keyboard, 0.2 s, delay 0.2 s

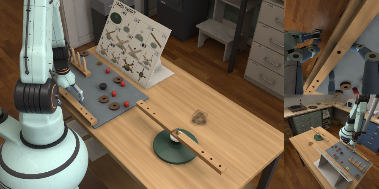R -339 1012 1151, 0 100 -1, 77 1 64, 97, tips 0 -44 147, 54 31 146, -54 31 147. Base. Camera 1039, 0 65 76, 100 1 0

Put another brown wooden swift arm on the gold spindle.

> x21 thumb 0 12 -2
